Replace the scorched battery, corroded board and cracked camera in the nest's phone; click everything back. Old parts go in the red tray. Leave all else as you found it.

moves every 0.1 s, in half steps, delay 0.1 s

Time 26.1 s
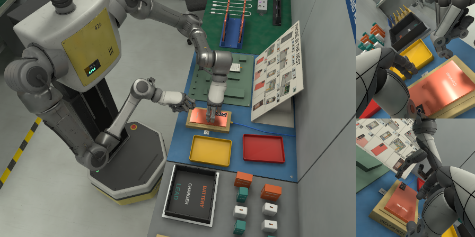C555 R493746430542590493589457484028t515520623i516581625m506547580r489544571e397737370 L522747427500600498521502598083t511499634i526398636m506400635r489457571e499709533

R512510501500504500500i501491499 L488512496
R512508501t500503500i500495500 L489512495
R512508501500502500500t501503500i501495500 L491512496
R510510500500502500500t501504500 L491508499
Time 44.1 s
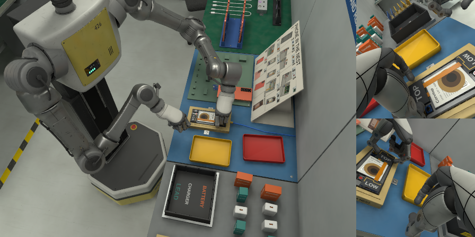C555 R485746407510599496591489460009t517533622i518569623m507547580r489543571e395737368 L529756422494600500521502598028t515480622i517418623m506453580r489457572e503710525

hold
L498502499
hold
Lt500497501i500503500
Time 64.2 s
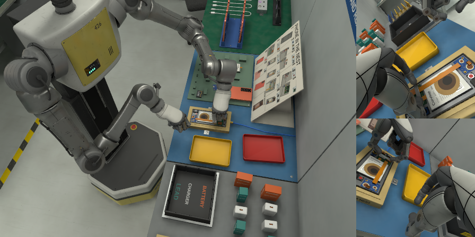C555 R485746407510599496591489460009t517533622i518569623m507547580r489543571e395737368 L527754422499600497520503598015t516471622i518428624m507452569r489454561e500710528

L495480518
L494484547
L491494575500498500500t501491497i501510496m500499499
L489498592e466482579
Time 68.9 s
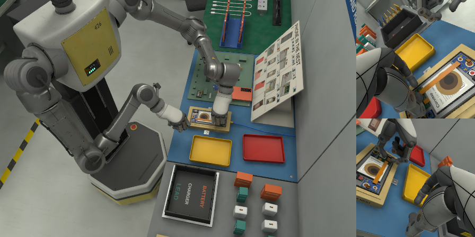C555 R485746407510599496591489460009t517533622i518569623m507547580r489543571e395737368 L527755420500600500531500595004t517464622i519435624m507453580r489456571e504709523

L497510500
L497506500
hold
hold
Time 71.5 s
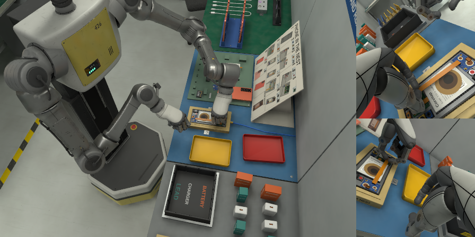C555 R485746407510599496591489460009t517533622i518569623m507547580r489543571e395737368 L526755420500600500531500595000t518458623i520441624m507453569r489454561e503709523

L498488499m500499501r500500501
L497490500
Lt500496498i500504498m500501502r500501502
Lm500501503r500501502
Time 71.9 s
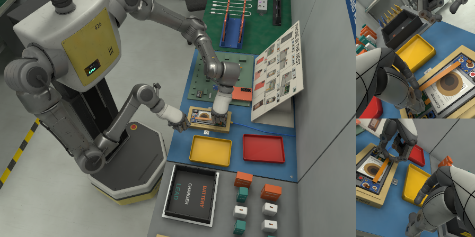C555 R485746407510599496591489460009t517533622i518569623m507547580r489543571e395737368 L526754420500600500531500595000t518458623i520441624m507451569r489454562e504709523

Lr500501502
L500498500m500500502r500501502
L504490505
L510484517
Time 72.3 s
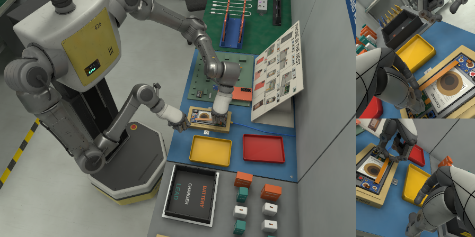C555 R485746407510599496591489460009t517533622i518569623m507547580r489543571e395737368 L527753420500600500531500595000t518458622i519441624m507453572r489456564e504709523

L527486541
L543494564
L552498578
L556498584
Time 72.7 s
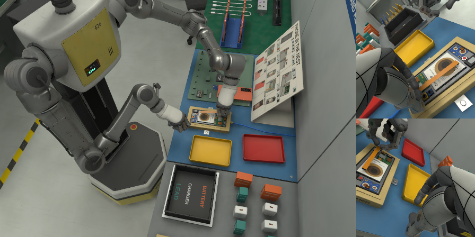C555 R485746407510599496591489460009t517533622i518569623m507547580r489543571e395737368 L534752431500600500531500595000t518458622i519441624m507453572r489456565e505704530

L558498585
L556498584
L556498584
L558498585
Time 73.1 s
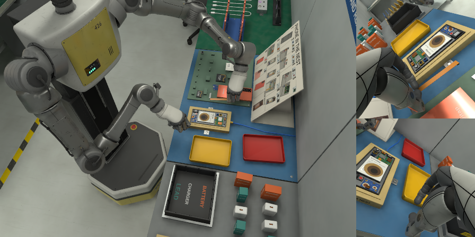C555 R485746407510599496591489460009t517533622i518569623m507547580r489543571e395737368 L547751449500600500531500595000t518458622i519441624m507453572r489456565e505697540

L558498585
L557498582
L557496582
L554498580
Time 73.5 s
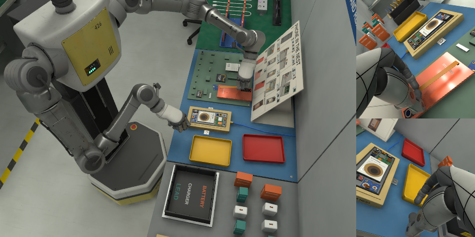C555 R485746407510599496591489460009t517533622i518569623m507547580r489543571e395737368 L560752468500600499531501595000t518458622i519441624m507453572r489456565e505692546

L546510567
L532524549t500496499m500500501
L516538526503502500500t500495499i501505498
L504542508t500496499r500499500
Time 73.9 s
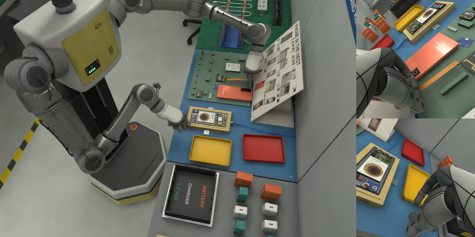C555 R485746407510599496591489460009t517533622i518569623m507547580r489543571e395737368 L570756481500600499531501595000t518458623i519441624m507453573r489456565e506690546

L498534499t500495498i501505497m500500499
L497520498t500496498r500499499
L496508499t500496499i501504498
Lt500495499m500500501r500501500
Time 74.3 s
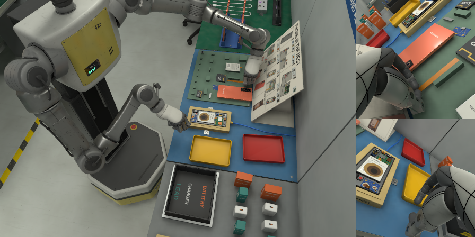C555 R485746407510599496591489460009t517533622i518569623m507547580r489543571e395737368 L570762481500600500532500595000t518459623i519441623m507453572r489455564e506693543

L496504499500500500500t500494499
Lt500496499m500500501
L496504499t500499499i500501499m500500499r500499500
Lt500501500i499500500
Li500499500
L496502499t500502500
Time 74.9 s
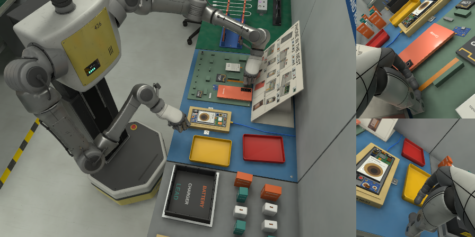C555 R485746407510599496591489460009t517533622i518569623m507547580r489543571e395737368 L570762481500600500532500595000t518459623i519441623m507453572r489455564e506693542

Li500498500
Lt499504500i499495500
Lt499507500i499491501m500500503r500501502
Li498488502m500499504r500501504
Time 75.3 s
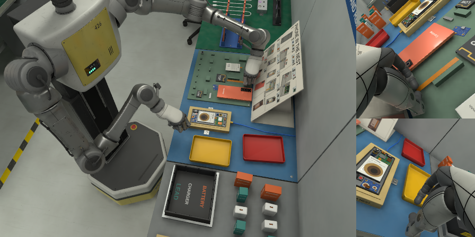C555 R485746407510599496591489460009t517533622i518569623m507547580r489543571e395737368 L570762481500600500532500595000t518462623i519439622m507453572r489455564e506693542

Li499492501m499500506r500501505
Lm499500505r500501504
Lr500501503
Li499499501m500500502
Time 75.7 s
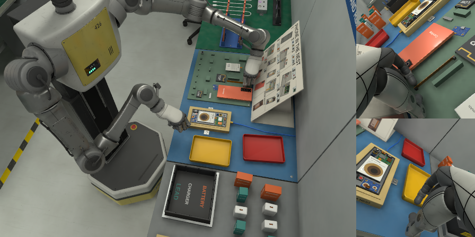C555 R485746407510599496591489460009t517533622i518569623m507547580r489543571e395737368 L570762481500600500532500595009t517467622i518430623m507453578r489456570e506693543

Lt500499499
Lt500496499i500503499m500500499r500500499
Lt501494498i501505498m500500496r500500497
Lt500495499
L498494499t500503501i500500501m500500502r500500502
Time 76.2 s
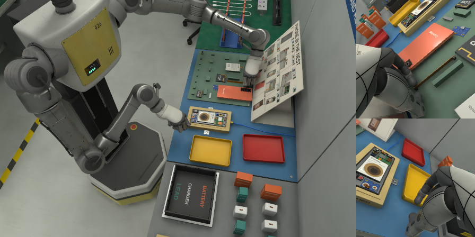C555 R485746407510599496591489460009t517533622i518569623m507547580r489543571e395737368 L570763481500600500532500595004t518463621i518433622m507453577r489457569e506693542

L497480500m500501504r500500503
L495462497m500500502
L482450485500498500500m500499502
L466446469t500502500i500498500m500499501
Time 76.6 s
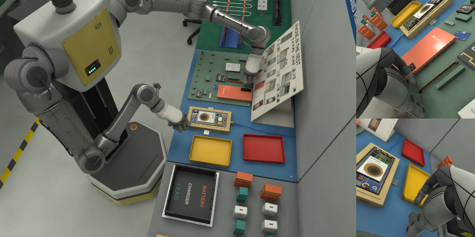C555 R485746407510599496591489460009t517533622i518569623m507547580r489543571e395737368 L569757481500600500532500595008t517467622i518432624m507454579r489457571e506692544

L447464450500496500500t499505500i499495500
L431486434500496500500t499508500i499492500
L425498425500496500500t498511500i498490500
L424500424500496500500t498511501i499489501
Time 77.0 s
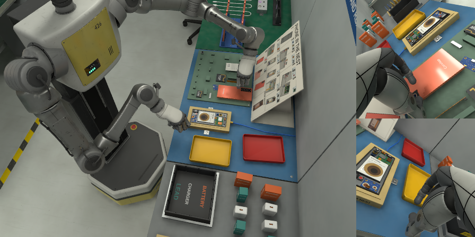C555 R485746407510599496591489460009t517533622i518569623m507547580r489543571e395737368 L557752469500600501529499596017t516472622i517425624m507453580r489457571e503691548

L423500426500496500500t498511503i499490503
L423500426500496500500
L423500426499494502500t499504502i500497502
L424498427
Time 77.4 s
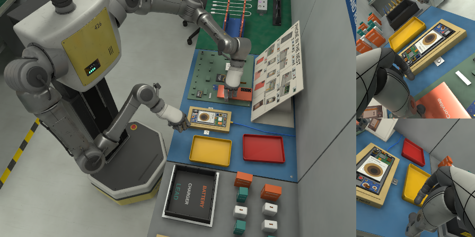C555 R485746407510599496591489460009t517533622i518569623m507547580r489543571e395737368 L541752453500600502526498597034t514484625i516414627m507453580r489457571e501696547

L424498427498496499500
L425498425498496499500
L426500428500496500500
L433500436500496500500
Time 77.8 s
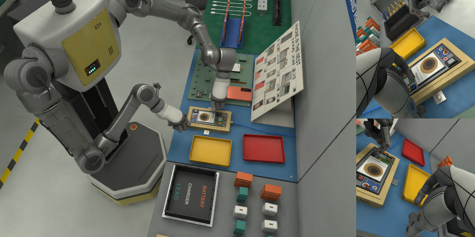C555 R485746407510599496591489460009t517533622i518569623m507547580r489543571e395737368 L525752437500600502523498597035t514485626i516414627m507453580r489457571e499704541

L447498450
L464498467500498500500
L480498483
hold
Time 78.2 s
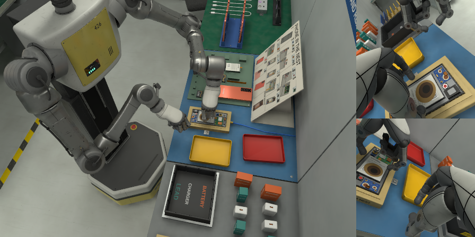C555 R485746407510599496591489460009t517533622i518569623m507547580r489543571e395737368 L515752427500600502520498598035t514485626i516414627m507453580r489457571e498710533

hold
hold
L498502499
L498506499
L497510500
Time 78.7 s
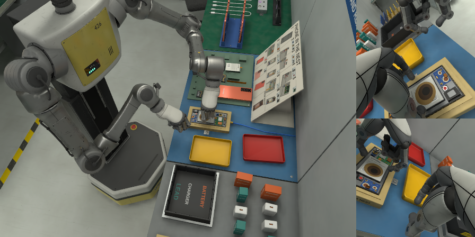C555 R485746407510599496591489460009t517533622i518569623m507547580r489543571e395737368 L515752427500600502520498598035t514485626i516414627m507453580r489457571e498711533

L497510500
L497506500
hold
hold
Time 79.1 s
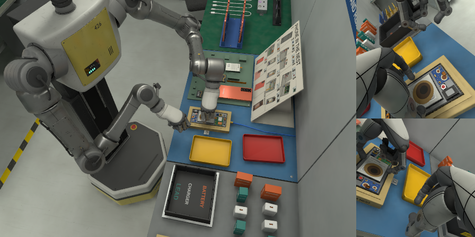C555 R485746407510599496591489460009t517533622i518569623m507547580r489543571e395737368 L515755427500600502521498598035t514485626i516414627m507453580r489457571e497711533

L498500499
L498504499
L498508499e492510497
L497512500
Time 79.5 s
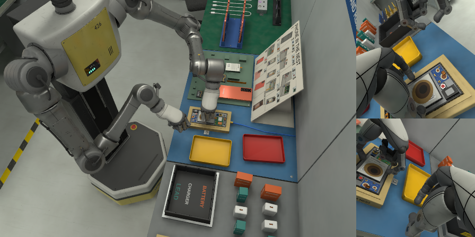C555 R485746407510599496591489460009t517533622i518569623m507547580r489543571e395737368 L515756427500600502521498598035t514485626i516414627m507453580r489457571e497712533

L497512500
hold
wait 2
Lt501498498i500501498
Lt501495497i500504497
